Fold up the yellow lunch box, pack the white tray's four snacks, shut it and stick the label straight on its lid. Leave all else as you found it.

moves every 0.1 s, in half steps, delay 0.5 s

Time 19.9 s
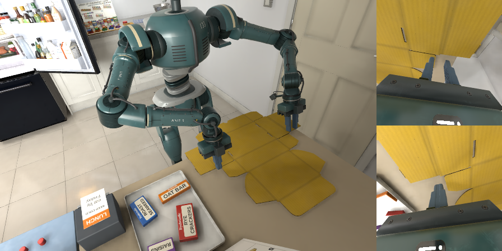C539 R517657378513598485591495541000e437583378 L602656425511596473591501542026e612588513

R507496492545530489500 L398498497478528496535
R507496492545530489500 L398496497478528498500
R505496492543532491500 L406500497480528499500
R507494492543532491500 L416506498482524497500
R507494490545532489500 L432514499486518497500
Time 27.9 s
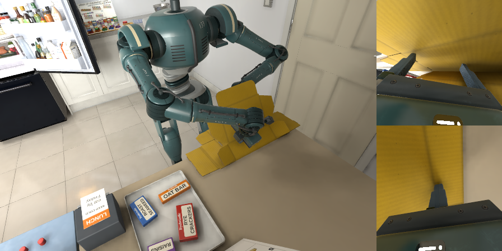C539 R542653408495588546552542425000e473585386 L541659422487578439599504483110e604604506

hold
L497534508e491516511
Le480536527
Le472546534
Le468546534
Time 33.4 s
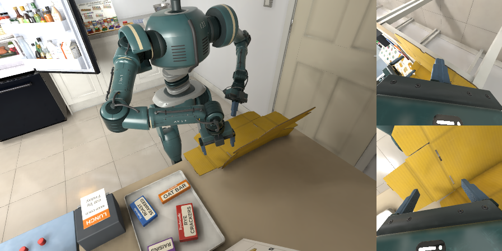C539 R520652398510598516596487523104e441589379 L545661464475563427583553517000e573601573

R502520500498498500500
R500516500
R500518500
R500522500
hold
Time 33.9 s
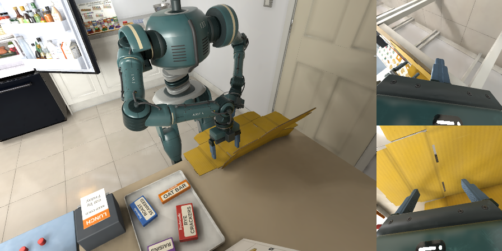C539 R526660400505600492588499548104e454591381 L542670465475562426582555519000e570604572

hold
hold
hold
L502502496
hold
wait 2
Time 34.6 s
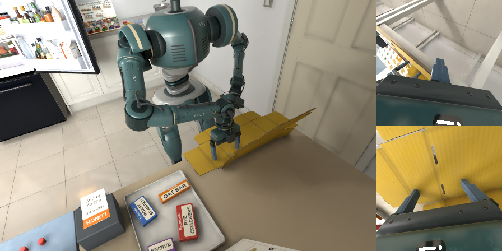C539 R527662400504600491587501549104e455592382 L542670465475563426582555518000e570604572

L503498480
L505492462
L507480458
L508466466502502498500
L510454469502504496500e503514488
R500522500 L512446467502504494500e511514483
L515446459506508494500e530516466
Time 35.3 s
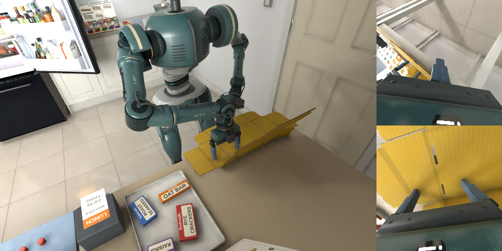C539 R527662400504600491587501549104e455592382 L542670465475563426582555518000e570605571

L517452455510514497500e550518447
L515458451514518499500e559522430
L513466451518518499500e558526418
L511474451522514498500
L509480453524508496500
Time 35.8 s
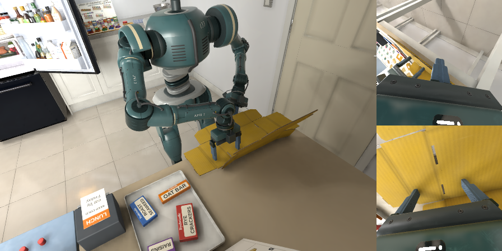C539 R527662400505599491588500547104e455592382 L544661456475565428583552518000e571610567

L507486452525498492500
L501492454525488490500
L501498456523482486500
L503504458521478483500
L507510460519478485500
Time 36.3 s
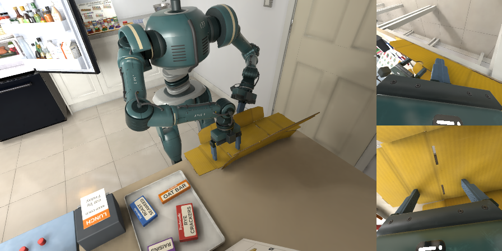C539 R527662400505599490588501547104e455592382 L547651446467575442586548513000e584616550

L508514465515482489500
L510520471509486493500
L510524473504490494500
L510528477
L510532477
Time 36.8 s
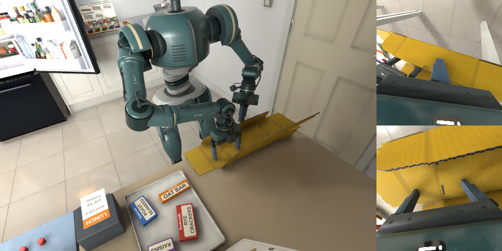C539 R527662400505599490588501547104e455592382 L549650436481589458588534532000e583627525

L509530481
L507526484
L505524486502500500500
L505522488
hold
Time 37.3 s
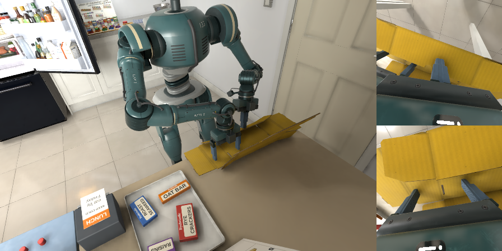C539 R527662399505599490588500547104e455592382 L551653431492593465586525545000e580630515

hold
hold
hold
hold
hold
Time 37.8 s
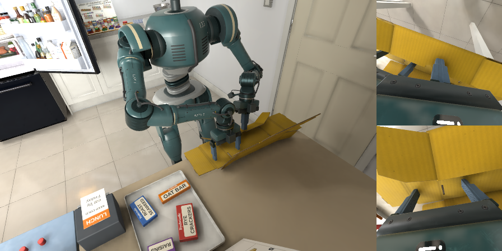C539 R527662399505599490588501547104e455592382 L551654430492593465586525544000e580630514

Re487542515
Re480570527 L503514492
Re480580535
Re481576539
Re485574545
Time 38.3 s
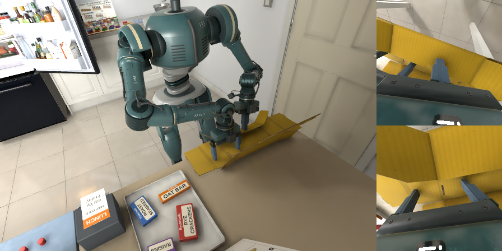C539 R527662399505599490588501547104e455592382 L551655429492593465586524544000e580630514

Re487572549
Re490570553
R498524504e492566558
Re496562560
Re500558564
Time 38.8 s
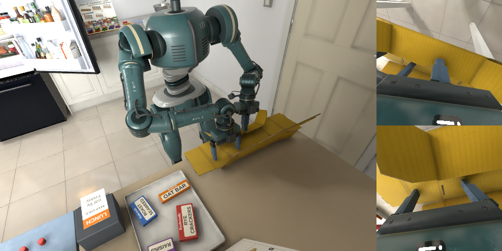C539 R527662400505599490588501548104e452605387 L551656429492593465586524545000e580630514

R496524504e499544550
Re496524528
hold
hold
L499488516494504506500
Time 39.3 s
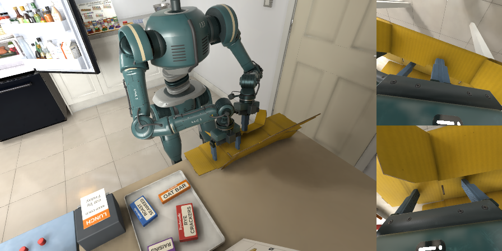C539 R527662400505599490588501548104e451621400 L551656429492593465586524545000e580630514

L497468540489510509500
L502468560485514511500
L507478567483516511500
L515492571481516509500
L523504572484514505500
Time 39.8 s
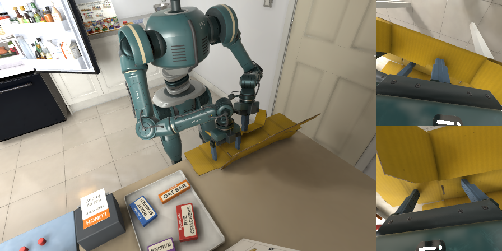C539 R527662400505599490588501548104e452626406 L551656429492593465586524545000e580630514

L533516572488510503500
L539528571490506499500
L547540571
L548542565496500498500
L531528540498500498500
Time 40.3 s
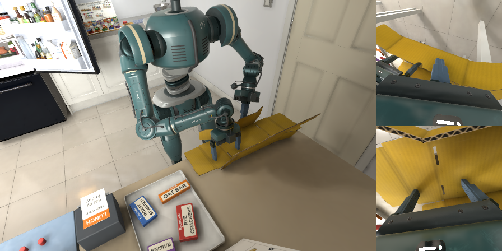C539 R527662400505599490588501548104e452626406 L552649443480586454588537530000e586621537

L511512515
hold
hold
hold
hold
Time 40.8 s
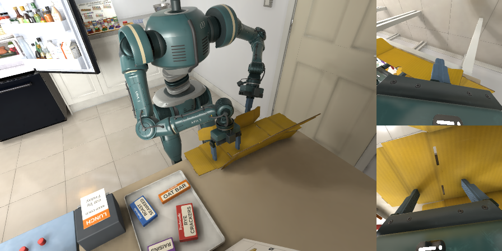C539 R527662400505599490588501548104e452626406 L561655461477583449589539523000e592593561

hold
L500502500
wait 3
L521502483500504502500
L540502469502508504500
L551502459504508506500
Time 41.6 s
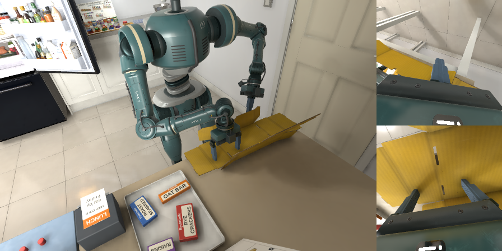C539 R527662400505599490588501548104e452626406 L564658464478583448590538522000e593590562

L547502459505508510500
L539500455509506515500
L530498450513506517500
L516498445515508517500
L504498444517508517500
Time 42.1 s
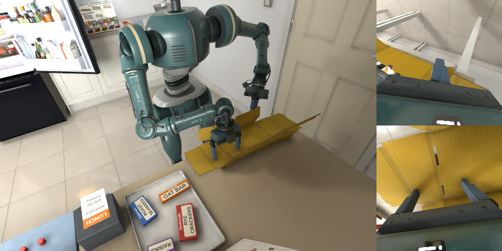C539 R527662400505599490588501548104e452626406 L568658461475582449590539520000e596590559

L488496445517508515500
L474496448517506513500
L463498459515504511500
L456500471511504509500
L451502483508502505500
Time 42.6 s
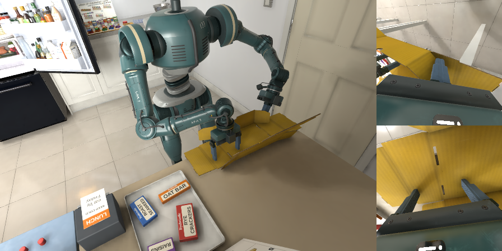C539 R527662400505599490588501548104e452626406 L576658448460582460585550518000e597602546

L450502493506502502500
L454504505504502502500
L459506509
L474506506502500502500
hold
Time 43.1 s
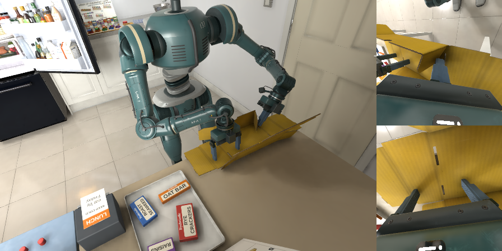C539 R527662400505599490588501548104e452626406 L569657439450582473580556520000e597613528

hold
hold
hold
hold
hold
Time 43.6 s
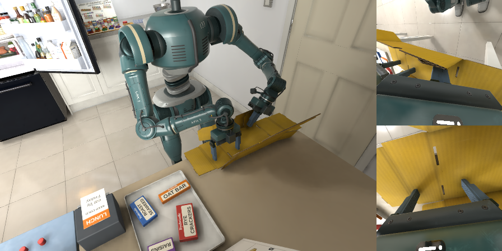C539 R527662400505599490588501548104e452626406 L558658439448582476580557521000e594616526

L506500498
L534498496500498500500
L565496494500494502500
L582496498502490506500
L588496498503488510500
L593496494503486510500
L595496485505486510500
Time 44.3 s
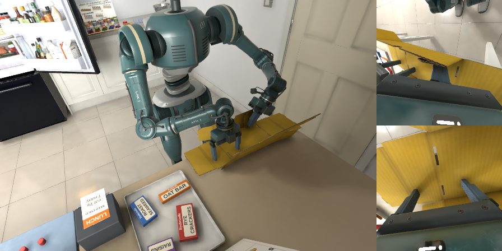C539 R527662400505599490588501548104e452626406 L559658439448582476579557521000e594616526

L598494471505488510500
L597494455503492508500
L590494442
L581496433500500502500
L565498428498500502500
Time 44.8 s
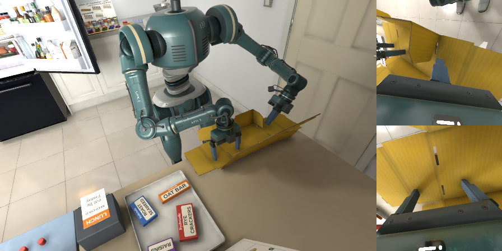C539 R527662400505599490588501548104e452626406 L579656438445579473574561529000e598612527

L547502427498500502500
L519506431498500504500
L494508439497500508500
L469512460495500510500
L453514481493498510500
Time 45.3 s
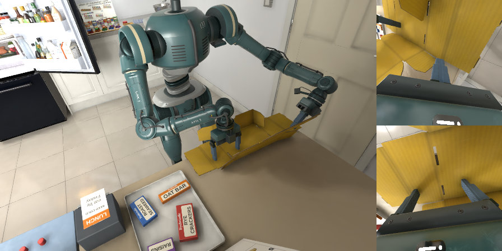C539 R527662400505599490588501548104e452626406 L603655426441576471567565534000e600610508

L448514504491498507500
L450510523492498503500
L457506535490496497500
L461502541489494491500
L461498541487492485500
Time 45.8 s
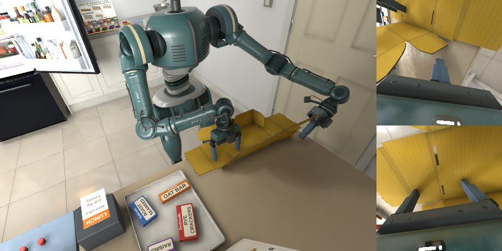C539 R527662400505599490588501548104e452626406 L605656411435570468562572531000e598607488

L457494535487490481500
L450490521489490479500e499500578
L447490508490492477500e498496558
L446492494492494477500
L449496482495494482500
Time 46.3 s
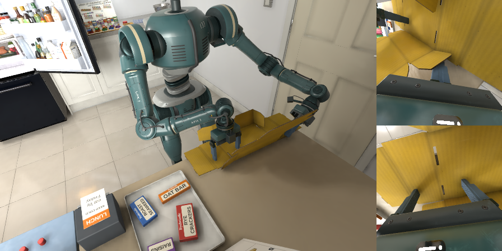C539 R527662400505599490588501548104e452626406 L593657418439568460563573527000e595616505

L456502471497496486500
L462506463497498490500
L473510458499498492500
L479512458498498496500
L490510473
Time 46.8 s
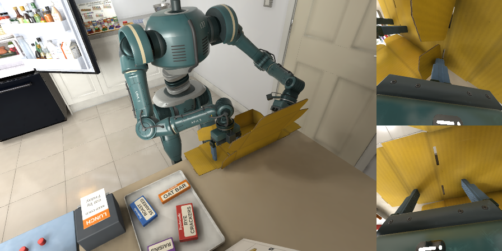C539 R527662400505599490588501548104e452626406 L580655422458575449574561527000e594617523

hold
hold
hold
hold
L500502498500500498500
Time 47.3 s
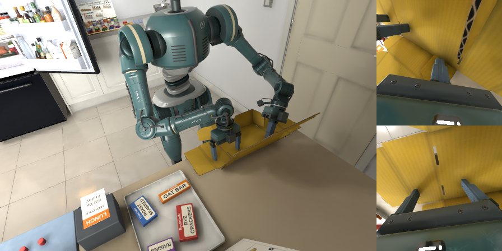C539 R527662400505599490588501548104e452626406 L573656413465577446578556528000e591621517

hold
L504500502
L518492527502506500500
L536484557504514498500
L543478569505524492500
L542472565505532486540
L534466555505542480540
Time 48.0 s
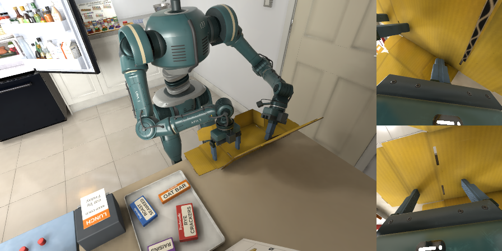C539 R527662400505599490588501548104e452626406 L572657412465577446579555528000e591622516

L527462544506548476540
L518462533506552474540
L510460525506552474540
L503464518506552474540
L499468514506552474540
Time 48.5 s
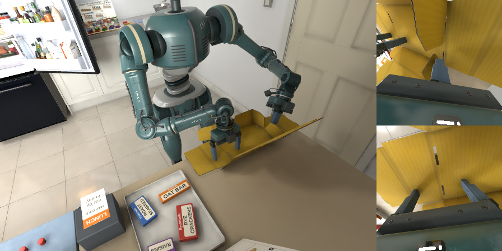C539 R527662400505599490588501548104e452626406 L581651427462581456587548514002e597614525

L494476506506552474540
L490482499506550474540
L486486495506550472540
L485490491506552472533
L485494485504552474500
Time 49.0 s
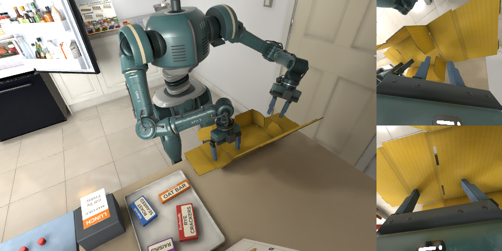C539 R527662400505599490588501548104e452626406 L584641435467591477592527472047e604605522

L485498481504550474500e502486446
L484502475506550474500e506474444
L486504473506548476500e508464446
L491504481503530484500e506474466
hold
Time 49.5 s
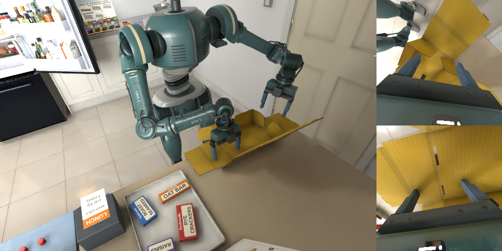C539 R527662400505599490588501548104e452626406 L581637435481598492576509436088e605603510

L500502498
hold
L500504498500500500505
L498514498
L496524498498502500500
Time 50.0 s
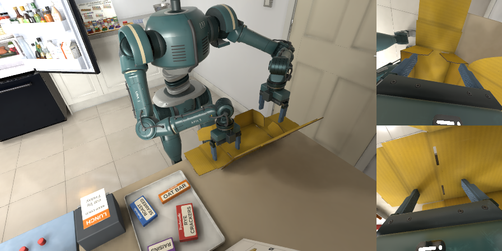C539 R527662400505599490588501548104e452626406 L577637430501600499545499411103e607597497

L498528500
L500524500498500500500
L500520500
L500518500500500500487
L498522502
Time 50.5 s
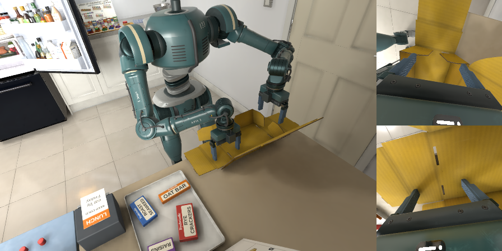C539 R527662400505599490588501548104e452626406 L577639430501600499545498411108e607597497

L496524504500500500478
L496524506
R496518504504500500460 L496524506504500502484
R496490504504500500460 L495526508506500502500
R500456506504500498460 L496524506506498502487
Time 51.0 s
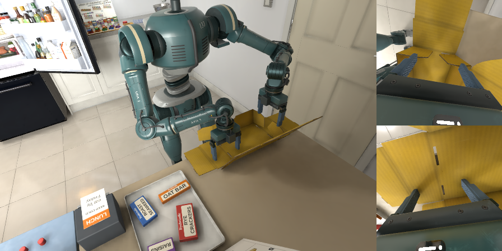C539 R527662400505599490588501548104e452626406 L576642430502600496544496411099e606598499

R507418513502498494460e510468467 L496528506508498505500
R510406529503496490460e508448448 L496526504508498505500
R509416545505496486460e502446446
R506432559507494482460e495452454
R503450574508494478460e487460463
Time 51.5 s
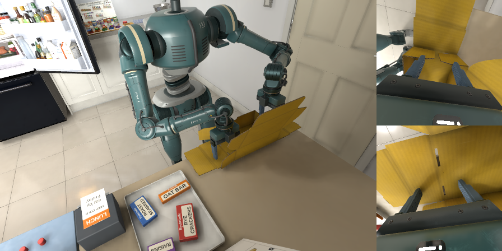C539 R526660400505600491588500548086e452626406 L575644431502600496544496410062e606599500

R496468584508492474460e476470472
R486492587510492471463e457500491
R474512584512490469500e435526514
R463534570512490467500e404542531
R454548549510490469500e377540544
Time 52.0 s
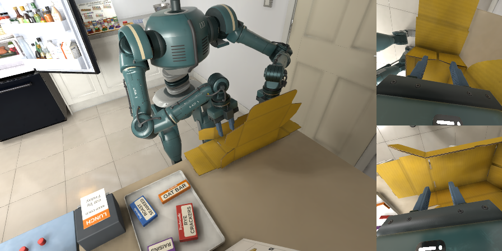C539 R528639411517598495585488551041e453615395 L575644431501600499545499411055e606600499

R446562526508492474500e361520542
R443568506506494478500e359490536
R439572486505496484500
R442568472503498490500
R464544475
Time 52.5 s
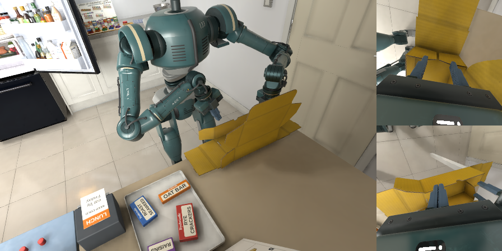C539 R522641432544590505573461556000e439616395 L575645431501600499545498411055e606600499

R487518489
hold
hold
hold
hold
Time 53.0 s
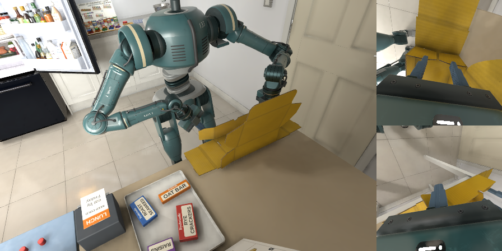C539 R506658431556582511564449557000e406614404 L575644431501600499546499411055e606600499

R504500498
R506502496
hold
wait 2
R504500472502500500500
R508502446504498500500
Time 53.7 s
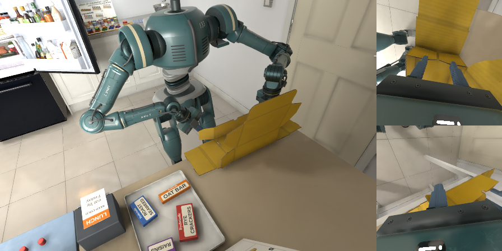C539 R506658431556582511564448557000e403612404 L574644431501600499546499411055e605600499

R513502435506498500500
R520502439506498502500
R532500448506498502500
R543500457508498503500
R552500470510498503500
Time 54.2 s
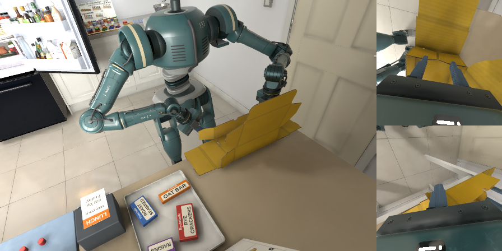C539 R506658427556582511564448556000e403612403 L574644431501600499546498411055e605600499

R557500484510496503500
R558500504510496505500
R553502518510498505500
R544502529508498503500
R536502537506498502500e540514499
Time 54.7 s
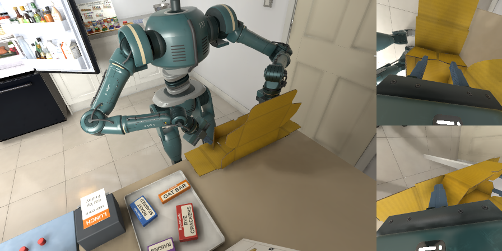C539 R514659414554582518564446554000e408609397 L574644431501600499546498411055e605600499

R527502540506498502500
R521500540
R512500525
hold
hold
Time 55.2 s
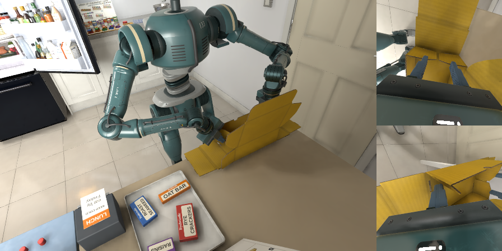C539 R526659418551582526564443552000e423614395 L574645431501600499546498411055e605600499

hold
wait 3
R498502496
R484502471502502500500
R466502443502506498500
R453500429504510498500
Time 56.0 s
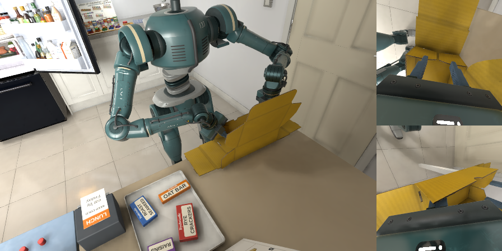C539 R530659424551582528564443551000e429616396 L574645431500600499545499411055e605600499

R447498428508512497500
R447494422512514497500
R450492414514514497500
R458490405510510497500
R471490398508506497500
R489492397
